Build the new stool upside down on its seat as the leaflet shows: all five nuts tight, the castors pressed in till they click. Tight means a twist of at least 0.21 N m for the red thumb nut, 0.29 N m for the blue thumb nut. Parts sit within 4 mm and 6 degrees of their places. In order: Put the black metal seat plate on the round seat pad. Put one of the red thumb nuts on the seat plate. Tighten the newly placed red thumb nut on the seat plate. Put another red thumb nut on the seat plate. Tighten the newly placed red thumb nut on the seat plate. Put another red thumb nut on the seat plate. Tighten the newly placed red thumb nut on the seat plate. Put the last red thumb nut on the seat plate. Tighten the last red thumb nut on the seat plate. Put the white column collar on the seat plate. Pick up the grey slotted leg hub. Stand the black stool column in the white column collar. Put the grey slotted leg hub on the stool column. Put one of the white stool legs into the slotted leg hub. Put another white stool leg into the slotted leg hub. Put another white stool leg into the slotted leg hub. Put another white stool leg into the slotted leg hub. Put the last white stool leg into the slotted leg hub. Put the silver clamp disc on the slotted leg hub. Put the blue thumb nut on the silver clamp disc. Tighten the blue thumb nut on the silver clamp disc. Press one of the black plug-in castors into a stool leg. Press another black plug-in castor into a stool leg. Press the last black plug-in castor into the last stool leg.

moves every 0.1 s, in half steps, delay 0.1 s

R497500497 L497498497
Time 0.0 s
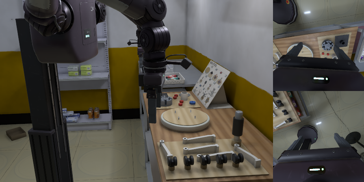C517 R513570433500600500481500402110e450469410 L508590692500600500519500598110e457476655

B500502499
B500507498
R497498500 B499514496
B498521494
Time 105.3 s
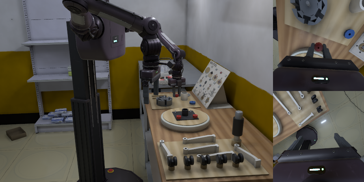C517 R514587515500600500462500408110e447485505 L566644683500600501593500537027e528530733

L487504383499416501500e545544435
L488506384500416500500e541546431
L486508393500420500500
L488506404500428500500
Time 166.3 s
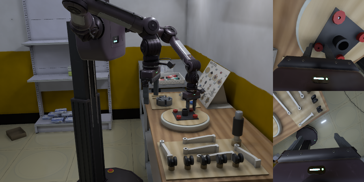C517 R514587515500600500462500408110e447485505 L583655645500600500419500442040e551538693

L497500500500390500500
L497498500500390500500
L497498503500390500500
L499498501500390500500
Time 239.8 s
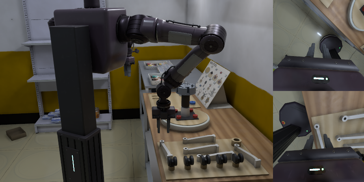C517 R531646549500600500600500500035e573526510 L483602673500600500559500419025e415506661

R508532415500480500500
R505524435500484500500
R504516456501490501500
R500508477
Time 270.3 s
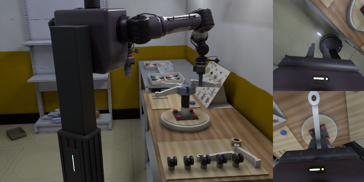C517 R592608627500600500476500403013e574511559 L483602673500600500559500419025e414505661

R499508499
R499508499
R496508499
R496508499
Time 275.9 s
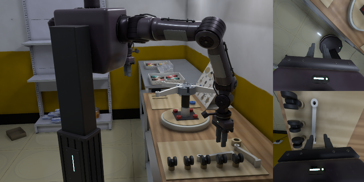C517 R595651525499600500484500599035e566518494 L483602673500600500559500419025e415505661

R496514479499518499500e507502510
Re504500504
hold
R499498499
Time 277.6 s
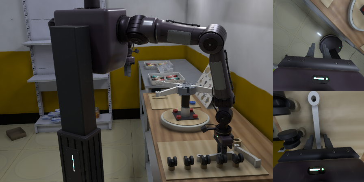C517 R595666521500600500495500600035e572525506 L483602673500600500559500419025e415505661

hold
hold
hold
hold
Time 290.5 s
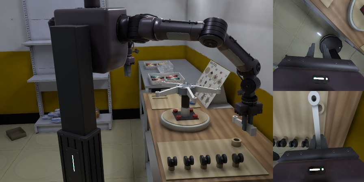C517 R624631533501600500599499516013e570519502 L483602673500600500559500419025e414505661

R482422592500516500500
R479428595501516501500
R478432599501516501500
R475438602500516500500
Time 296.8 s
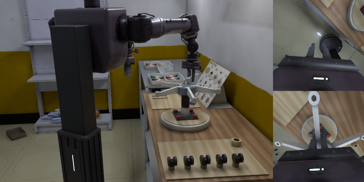C517 R583607650500600500585500447013e563517581 L483602673500600500559500419025e414505661

R497512494
R497498497
hold
hold
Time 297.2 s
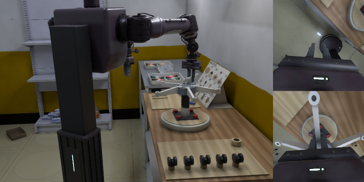C517 R583607650500600500585500447013e562517582 L482602673500600500559500419025e415505661

hold
hold
hold
R500486494
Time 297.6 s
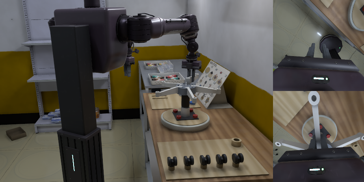C517 R583607651500600500585500447013e562517582 L483602673500600500559500419025e414505661

R500478494
R499482496
R496492496
hold
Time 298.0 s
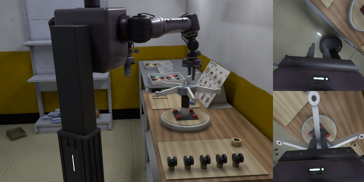C517 R584605650500600500585500447013e563515581 L483602673500600500559500419025e414505661

hold
hold
R497502497
R497506497
R496508499
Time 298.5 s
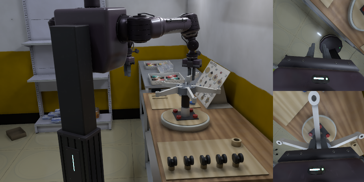C517 R583605650500600500585500447013e563516581 L483602673500600500559500419025e414505661

R496508499
R496508499
R497506497
R496506496
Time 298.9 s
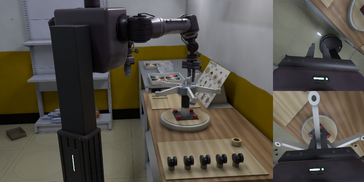C517 R583607651500600500585500447013e562517581 L483602673500600500559500419025e414505661

R497510494
R497498497
hold
R497498497
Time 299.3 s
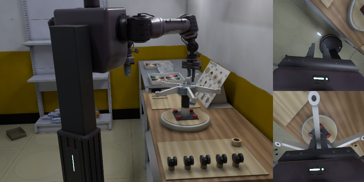C517 R583607651500600500585500447013e562517582 L483602673500600500559500419025e414505661

hold
hold
hold
R497486494
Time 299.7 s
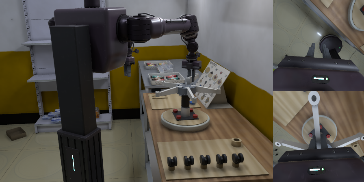C517 R583607651500600500585500447013e562517582 L483602673500600500559500419025e414505661

R499476493
R499480496
hold
hold
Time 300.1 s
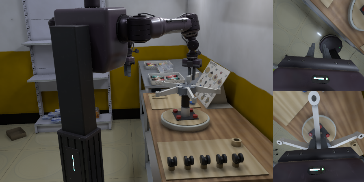C517 R583604650500600501585500447013e563516580 L483602673500600500559500419025e414505661

hold
R496500496
R496504496
R497508497
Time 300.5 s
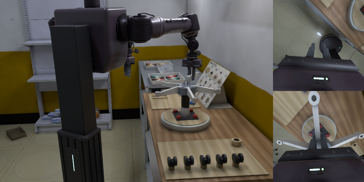C517 R583605650500600500585500447013e563516581 L483602673500600500559500419025e414505661

R496508499
R496508499
R497508497
R497506497
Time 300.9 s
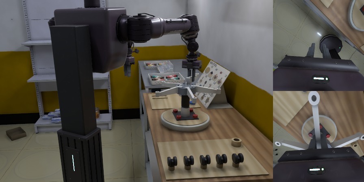C517 R583607650500600500585500447013e563517581 L483602673500600500559500419025e414505661

R497506497
R496508496
R496508496
R497508497
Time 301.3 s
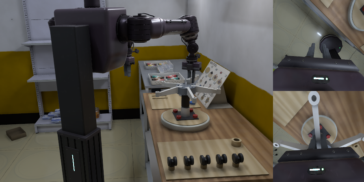C517 R583609650500600500585500447013e562518581 L483602673500600500559500419025e414505661

R497508497
R497508497
R497508497e489502514
R496508496
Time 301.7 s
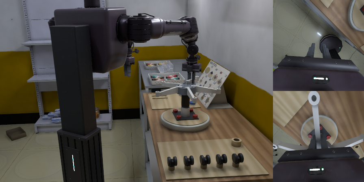C517 R583612650500600500585500447013e562519582 L483602673500600500559500419025e414505661

R496506496
R497508497
R497508497
R496508496
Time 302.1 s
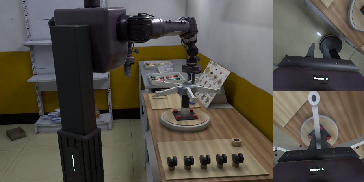C517 R583614650500600500585500447013e562520582 L483602673500600500559500419025e414505661

R496508496
R496508496
R497508497
R497506497
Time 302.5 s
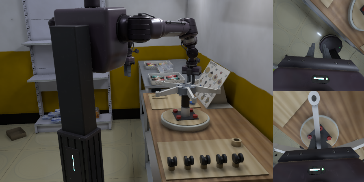C517 R583617650500600500585500447013e561521583 L483602673500600500559500419025e414505661

hold
hold
hold
R497498497
hold
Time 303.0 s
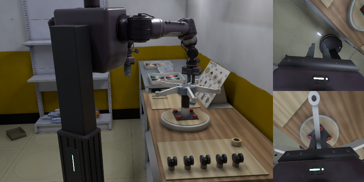C517 R583617650500600500585500447013e560522584 L483602673500600500559500419025e415505661

hold
R497498497500500500500
R497496497
hold
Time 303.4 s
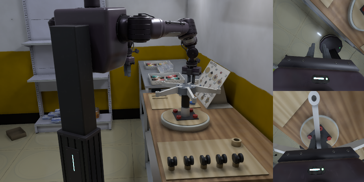C517 R583617650500600500585500447013e560522584 L483602673500600500559500419025e414505661

hold
hold
R496498496500500500516
hold
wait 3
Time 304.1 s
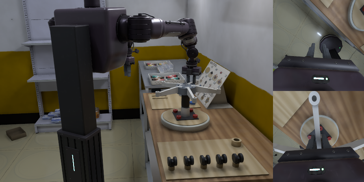C517 R583617650500600500585500447029e561521584 L483602673500600500559500419025e414505661

hold
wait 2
R497476497 L479480507
R496454496503500500500 L463464517
R489432489 L459460519
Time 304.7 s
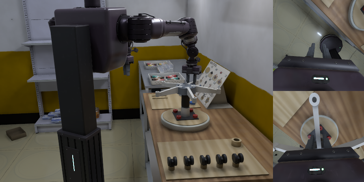C517 R583613651500600500585500447029e561521583 L480599675500600500559500419025e413504661

R479422479e515450476 L465466513
R459426459e525444457 L479480507
R439440439e530446442
R432462432e522452446 L499498499
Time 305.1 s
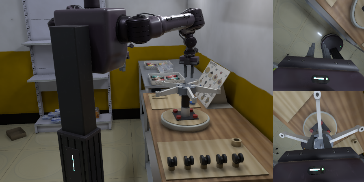C517 R576598644500600501585501447029e567510574 L474593678500600500559500419025e406501661

R435482432e517472455
R448492448
R463496466 L499500499
R479498482
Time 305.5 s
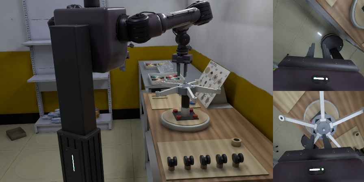C517 R564594632500600501585501447029e572503561 L474593677500600500559500419025e406500661

hold
hold
hold
hold
hold
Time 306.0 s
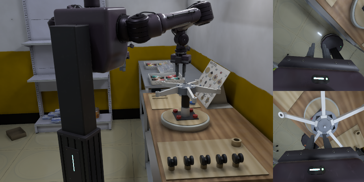C517 R563594630499600501585501447029e573503559 L475594677500600500559500419025e406500661

B500501498
B501504494
B502508487
B504512480
B505516473
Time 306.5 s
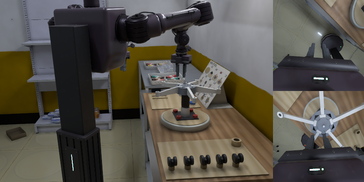C517 R563594629499600501584501445029e572503558 L476593678500600500558500418025e407500663

B506519467
B507523461
B508527455
B509530449
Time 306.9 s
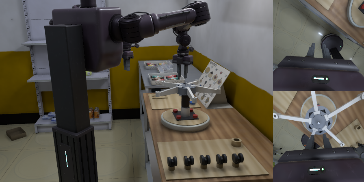C517 R565594623500600501578501437029e567503552 L483594681500600500549500413025e413500673

B511532443
B512535438
B513538434
B514541431
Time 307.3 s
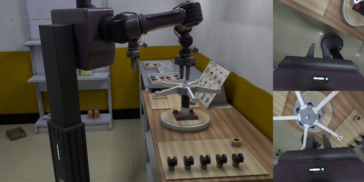C517 R566594613500600501566501425029e556503542 L495593683500600500533500406025e425500688

B515543427
B515544424
B516545422
B516546420
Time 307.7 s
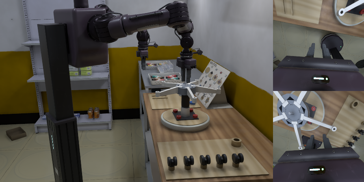C517 R565594599500600501548501412029e539503532 L512594684500600500512500401025e444500704

B517547418
B517547417
B517547418
B517547418
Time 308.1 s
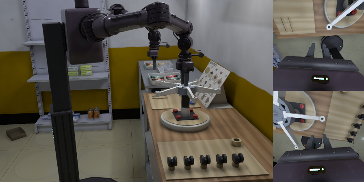C517 R560594584500600501524501403029e519503526 L530594680500600500486500401025e470500716

B517547419
B516546421
B515545423
B515543425
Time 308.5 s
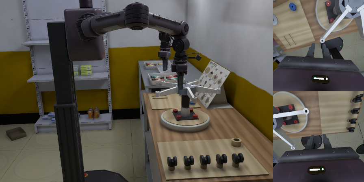C517 R552594572501600501499501400029e497503526 L547594671500600500462500407025e497500721

B514541428
B513539433
B512536437
B512534441
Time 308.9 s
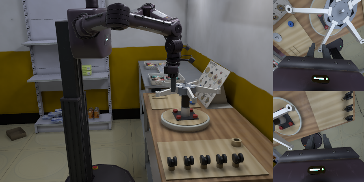C517 R543594562501600501477501403029e479503530 L559594661500600500442500418025e522500720

B510531446
B509528452
B508524458
B506521464
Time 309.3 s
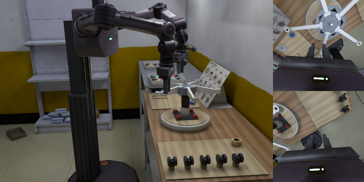C517 R534594556501600501461501408029e465503535 L567594651500600500430500429025e540500716

B505517471
B504514477
B503510483
B501506490
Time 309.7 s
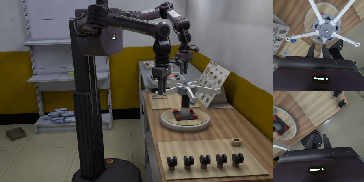C517 R529594554501600501452501412029e458503539 L570594645500600500423500436025e550500712

hold
hold
L501510524500500500527
L509526551
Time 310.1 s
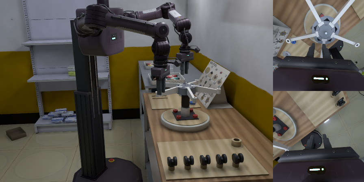C517 R528594553501600501451501413029e457503540 L571594644500600500422500437025e552500711

L516540578
L519550598
L519554606
L519556609
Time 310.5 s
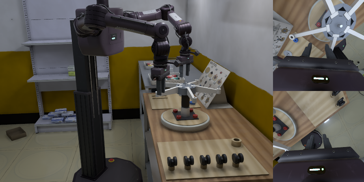C517 R528594553501600501451501413029e457503540 L574602659500600500422500437052e551504724

L519556609
L519558609e480518559
L520558607e479524555
L522556606e476536558
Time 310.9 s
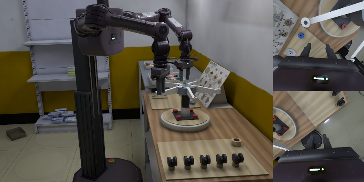C517 R528594554501600501451501413029e457503540 L578615683499600500422500437052e547509740

L520556607
Re508502503 L519556609e475534543
L517556607
L517556607
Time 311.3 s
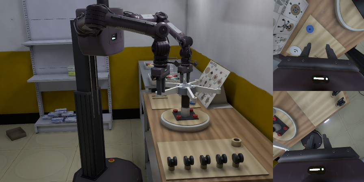C517 R528594554501600501451501413029e457503540 L583628707499600500422500437052e541517752

L520556605
L520556605e487530510
L519556606
L517554607
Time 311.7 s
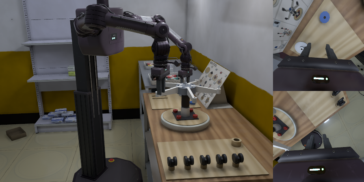C517 R528594554501600500451501413029e457503540 L588641731499600500422500438052e537523757

L519550600
L517546590
L512534568
L506522545
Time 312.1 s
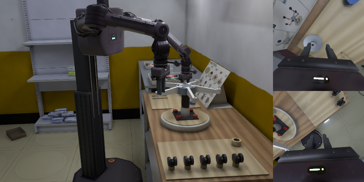C517 R528594554501600500451501413029e457503540 L592653753499600500422499437052e538530754

L503510523
hold
hold
hold
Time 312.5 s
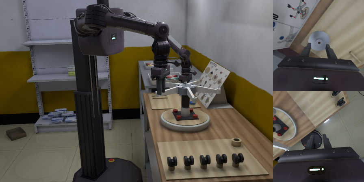C517 R528594554501600500451501413029e457503540 L594657759500600500422500437052e538534752

hold
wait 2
L496496496
hold
L497498497
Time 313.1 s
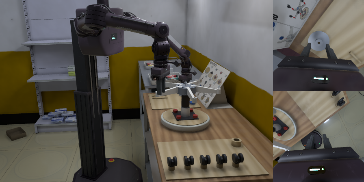C517 R528594554501600500451501413029e457503540 L594657759500600500422500437052e538534752

hold
hold
L496518499
L494538497
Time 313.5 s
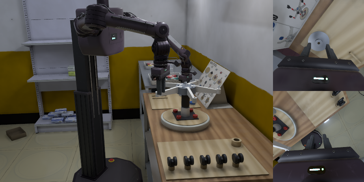C517 R528594554501600500451501413029e457503540 L594657759500600500422500437052e538534752

L494540497
L496528499
L497512500500500497500
hold
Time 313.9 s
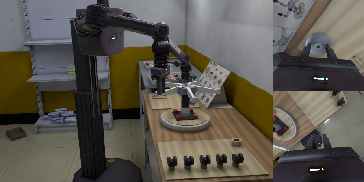C517 R528594554501600500451501413029e457503540 L593665759499600500422500437052e539541747

L497496500
L497496500500500500460
L499498499500500500460
L497498497500500500460
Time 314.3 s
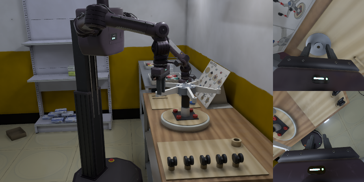C517 R528594554501600500451501413029e457503540 L593665759500600500422500437052e539541747

hold
L497496500500500500462
hold
hold
